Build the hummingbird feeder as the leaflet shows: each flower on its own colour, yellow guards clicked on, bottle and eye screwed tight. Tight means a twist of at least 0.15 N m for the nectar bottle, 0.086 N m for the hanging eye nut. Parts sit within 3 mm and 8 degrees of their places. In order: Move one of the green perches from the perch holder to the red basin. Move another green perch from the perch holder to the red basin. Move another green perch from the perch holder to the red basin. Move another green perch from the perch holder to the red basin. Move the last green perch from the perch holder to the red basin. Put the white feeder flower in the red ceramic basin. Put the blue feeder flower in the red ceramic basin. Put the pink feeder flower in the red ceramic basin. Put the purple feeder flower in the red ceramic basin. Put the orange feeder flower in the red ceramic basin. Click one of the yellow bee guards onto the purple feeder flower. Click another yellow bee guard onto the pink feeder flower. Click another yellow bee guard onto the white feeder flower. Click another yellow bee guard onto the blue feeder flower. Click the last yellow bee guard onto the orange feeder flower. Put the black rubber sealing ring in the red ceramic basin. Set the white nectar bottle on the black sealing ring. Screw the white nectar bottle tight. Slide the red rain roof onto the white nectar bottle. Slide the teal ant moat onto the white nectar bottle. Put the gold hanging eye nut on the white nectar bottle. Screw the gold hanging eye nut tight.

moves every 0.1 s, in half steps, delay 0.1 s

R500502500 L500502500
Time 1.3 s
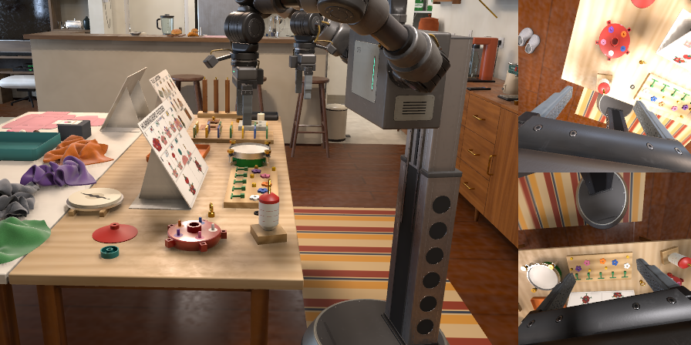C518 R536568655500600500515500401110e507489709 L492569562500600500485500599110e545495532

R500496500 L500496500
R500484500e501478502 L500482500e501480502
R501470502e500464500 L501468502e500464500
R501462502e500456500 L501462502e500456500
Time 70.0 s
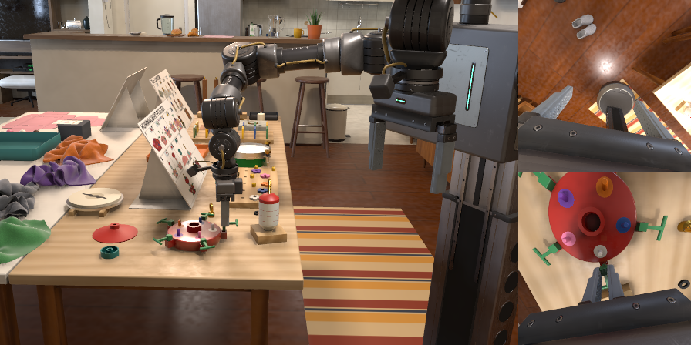C518 R480639563500600500491500600012e489542619 L555561427500600500447500585110e615486422

R500508504
hold
R502506503
hold
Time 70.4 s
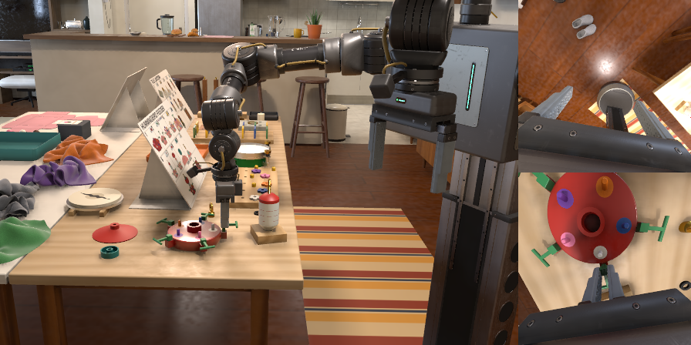C518 R480640563500600500491500600012e489543619 L555561427500600500447500585110e615486422

hold
hold
R502508503
R502512503
R502516503
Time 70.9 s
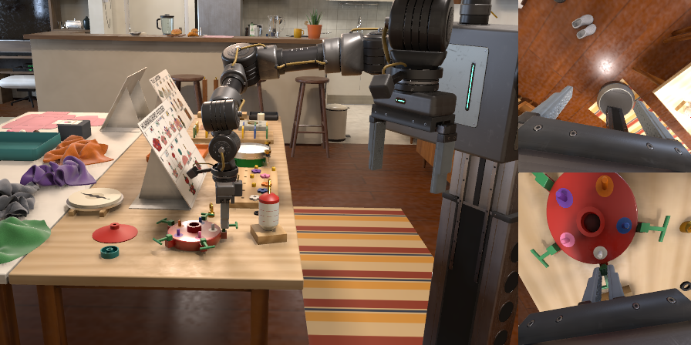C518 R480641563499600500491500600012e489543619 L555561427500600500447500585110e615486422

R502514503502500499514
R502510503502500499508
hold
hold
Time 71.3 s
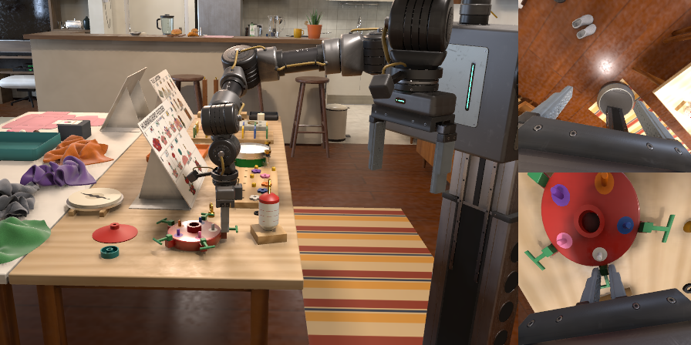C518 R480643563500600501491499600026e489544618 L555561427500600500447500585110e615486422

hold
hold
R501500502
R501486502
R500470504500500500525
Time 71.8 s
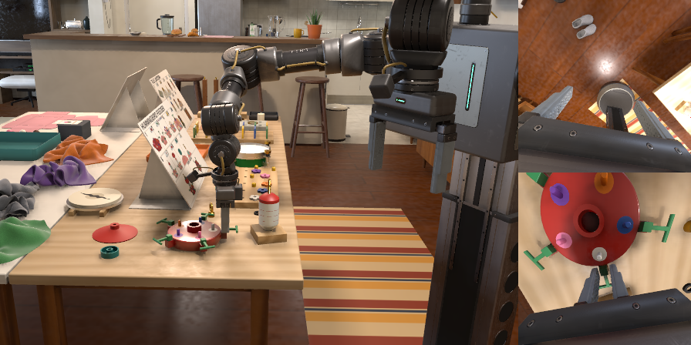C518 R480643563500600501492499600020e489544618 L555561427500600500447500585110e615486422

R504458519
R511456540
R520468573
R530484607499502498500
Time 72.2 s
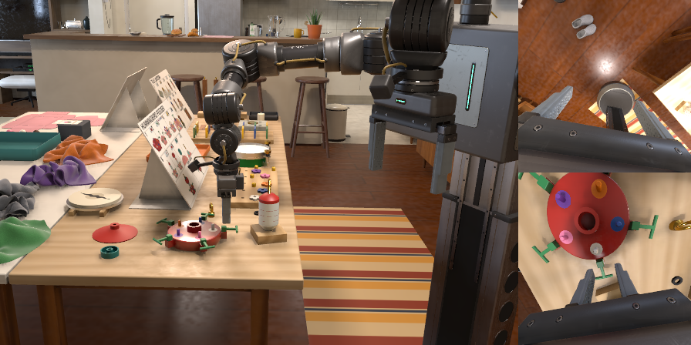C518 R482634567500600501491499600045e490539627 L555561427500600500447500585110e615486422

R536496626
R539500634500502500500e534488598
R540504633500502500500e542488596
R538502630e550490593
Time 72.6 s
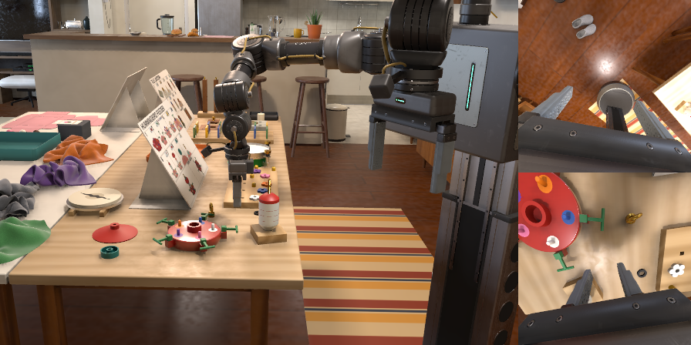C518 R488632589500600500493500600045e496538646 L555561427500600500447500585110e615486422

R539506632499504498500e560492595
R535508625
R530514607500502500500
R525520585
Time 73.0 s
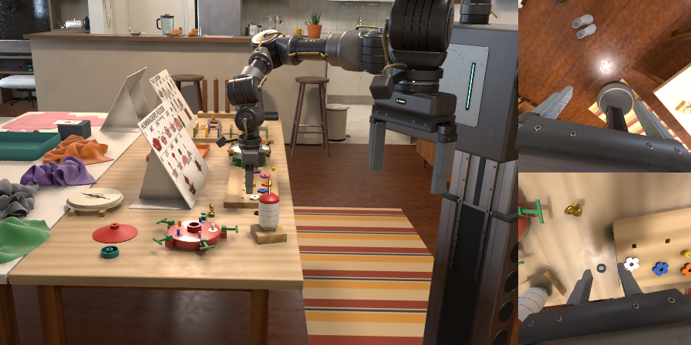C518 R497633618500600500495500600045e515536674 L555561427500600500447500585110e615486422

R514528549
R507532524
R500524504
R501514502
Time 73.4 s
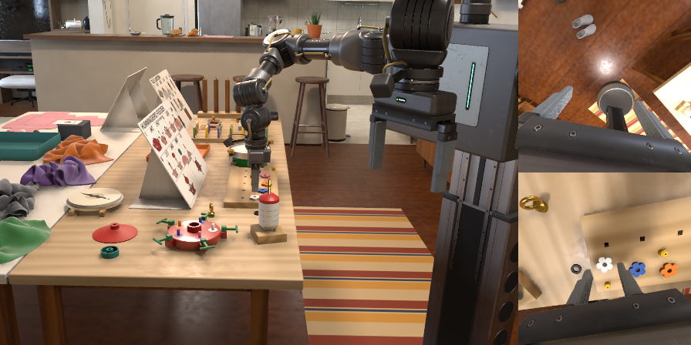C518 R499638627500600500495500600045e519537678 L555561427500600500447500585110e615486422

hold
hold
R499504503
hold
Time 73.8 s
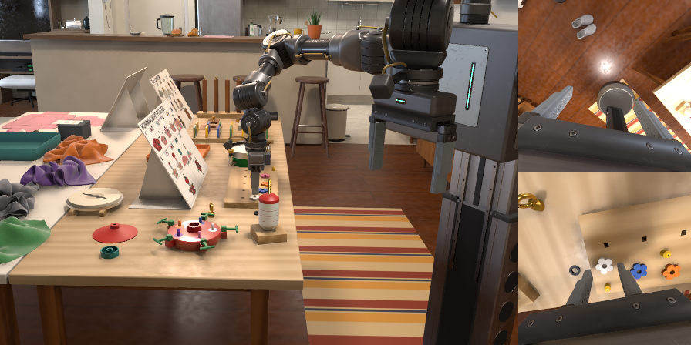C518 R500638627500600500495500600045e518537677 L555561427500600500447500585110e615486422

hold
hold
hold
hold
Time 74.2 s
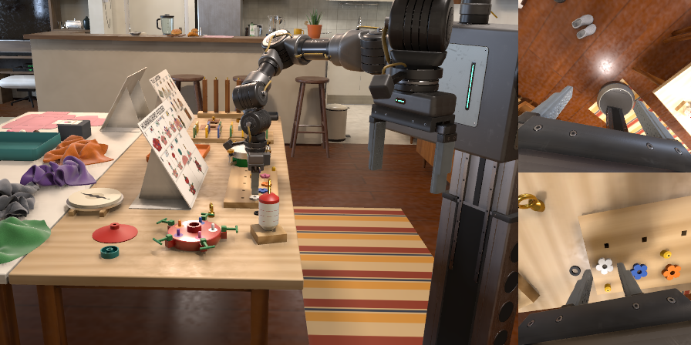C518 R499639626500600500495500600045e518537677 L555561427500600500447500585110e615486422

hold
R499506503
hold
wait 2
R501516502
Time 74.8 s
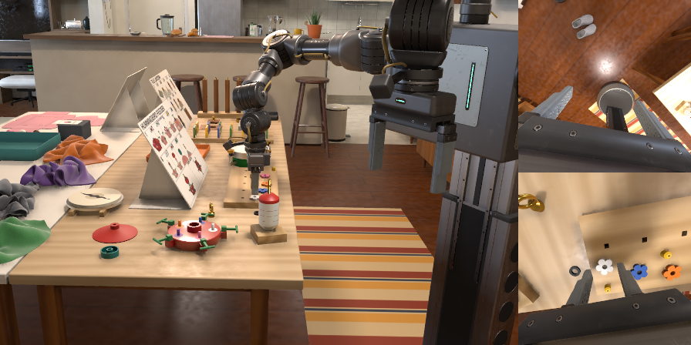C518 R499639626500600500495500600045e518537677 L555561427500600500447500585110e615486422

R501528502
R501532502
R499528503
R500518504
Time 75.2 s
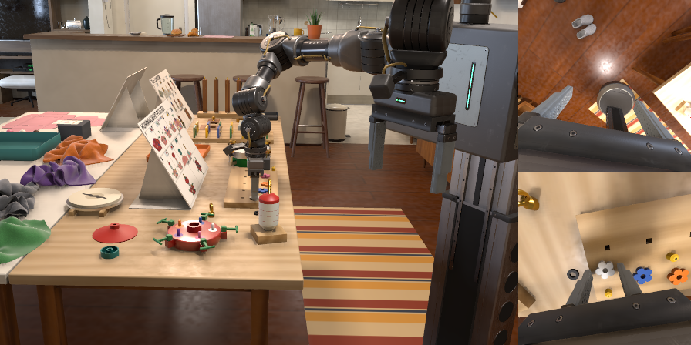C518 R499643626500600500495500600045e517538676 L555561427500600500447500585110e615486422

hold
hold
R501504502500500500460
R501504502499500498460
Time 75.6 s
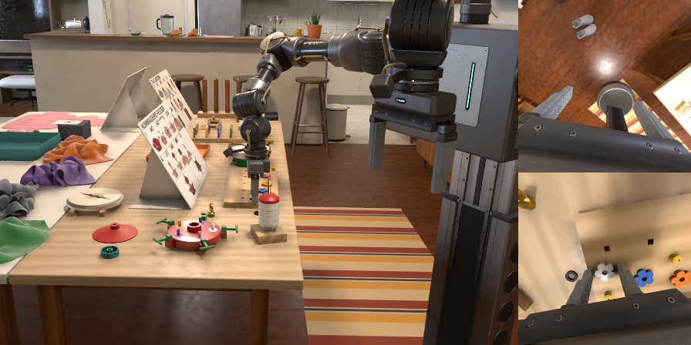C518 R499644626500600500495500600045e516539675 L555561427500600500447500585110e615486422

R501504502499500498460
R500504504500500500462
hold
hold
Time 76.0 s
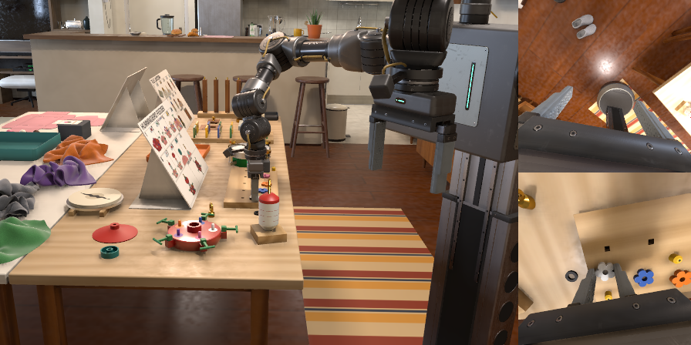C518 R499644626500600500495500600033e516539675 L555561427500600500447500585110e615486422

hold
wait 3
R499486503
R498468497
R491452480498496501500
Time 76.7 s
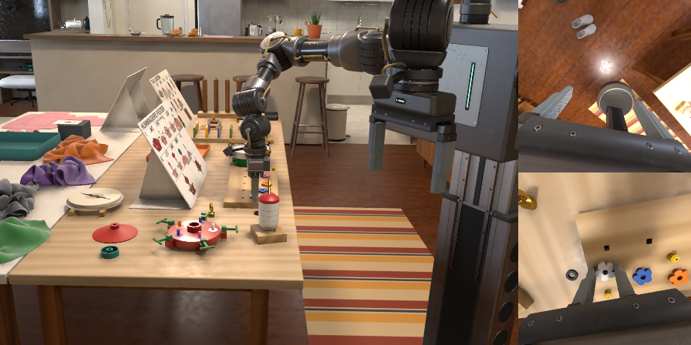C518 R499641626500600500495500600033e517538676 L555561427500600500447500585110e615486422

R480446456500492500500
R466456423499486498500
R455474395501482497500e405490388
R449490380502478499500
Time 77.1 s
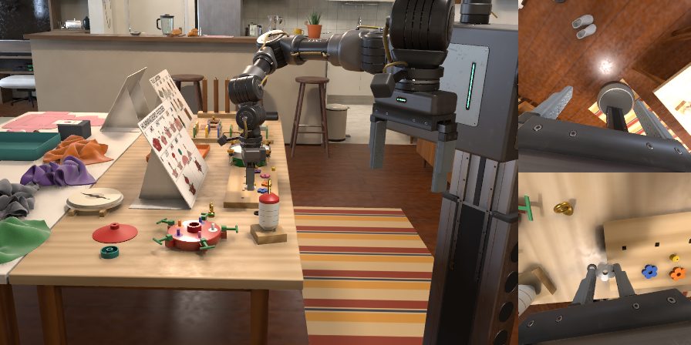C518 R493632612500600500486500599033e509536667 L555561427500600500447500585110e615486422

R447496374500478500500
R451502376498480501500
R450502374498480501500
R450504379498480501500e446496351
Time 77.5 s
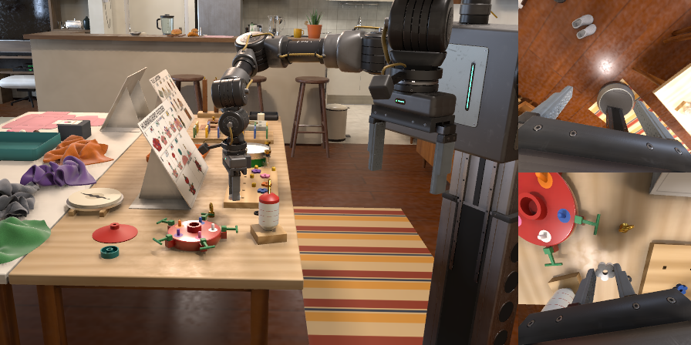C518 R482631586500600500472500596033e494537642 L555561427500600500447500585110e615486422

R452506385498480501500
R458508400498484501500 L500502504
R467512420500490500500
R481520453
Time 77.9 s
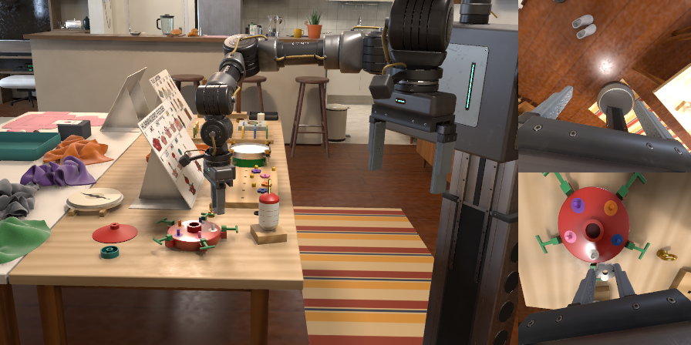C518 R474632564501600500461500592033e489537621 L555561427500600500447500585110e615486422

R492526482
R500522500
R500512504
hold
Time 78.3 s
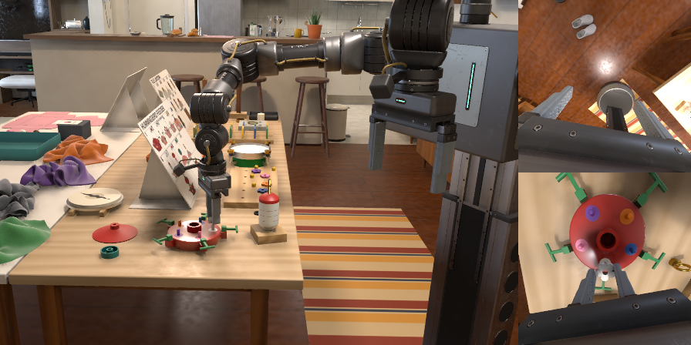C518 R473636562501600500461500592033e488540617 L555561428500600500447500585110e615486422

hold
hold
hold
hold
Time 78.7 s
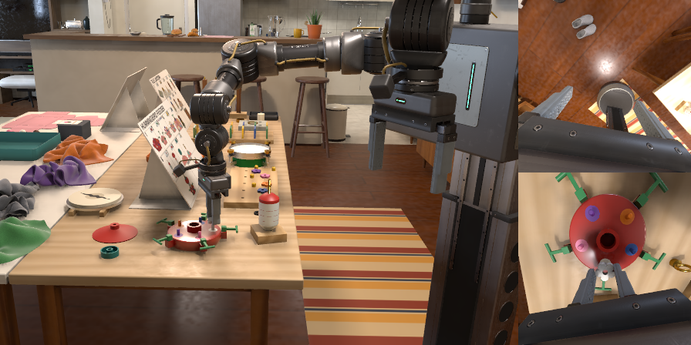C518 R473636561500600500461500592033e488540617 L555561427500600500447500585110e615486422

R500500504
hold
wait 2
R499506503
R499510503
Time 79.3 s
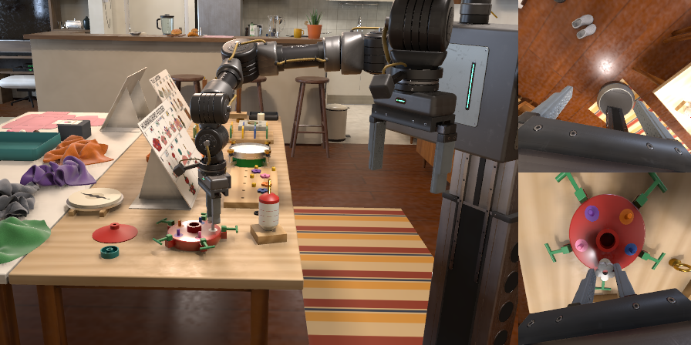C518 R473636562500600500461500592033e488540617 L555561427500600500447500585110e615486422

R499512503
R502510503
R502510503
R502512503
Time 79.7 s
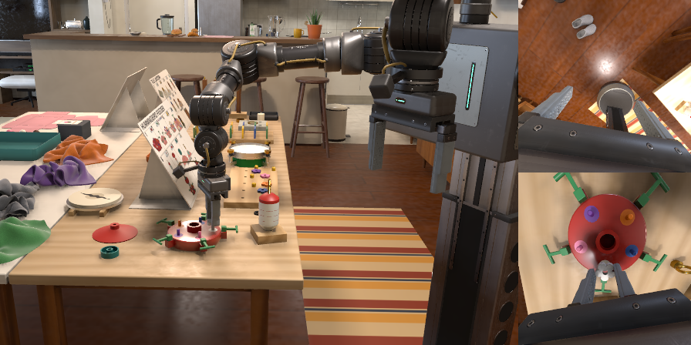C518 R473638562500600500461500592033e489541617 L555561427500600500447500585110e615486422

hold
hold
hold
hold
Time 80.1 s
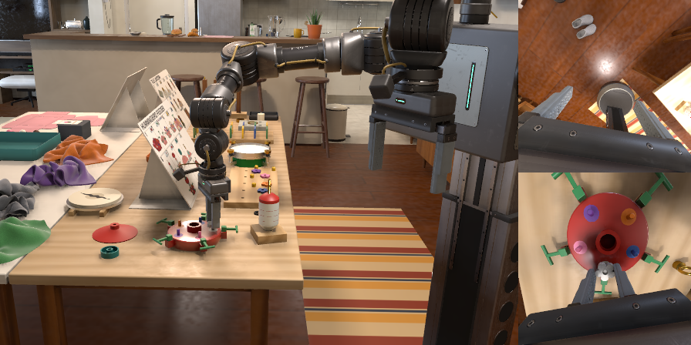C518 R473639562500600500461500592033e489541616 L555561427500600500447500585110e615486422

R500508504
R500516504
R502520503
R502518503500498500514
R502512503500498500508
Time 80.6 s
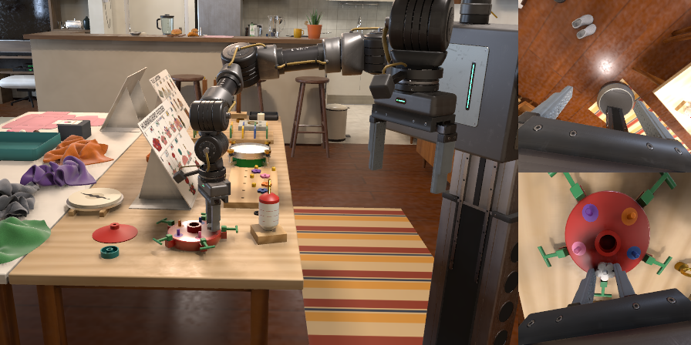C518 R472641562500600500461500592033e489543616 L555561427500600500447500585110e615486422

hold
hold
R499498503
R499486503
